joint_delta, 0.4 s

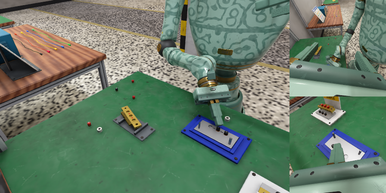R joints 19 9 -50 100 11 -54 -143, 475 54 51, 69 48 -55, 58 -82 0, 0. L joints 55 49 -33 117 -81 89 -91, 376 107 375, -22 -89 -40, -88 35 -30, 110. Torso joints 341. Camera 977 81 489, -70 -42 -58, -48 88 -6

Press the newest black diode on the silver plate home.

R500500495473485530501500 L501499499497500501498500
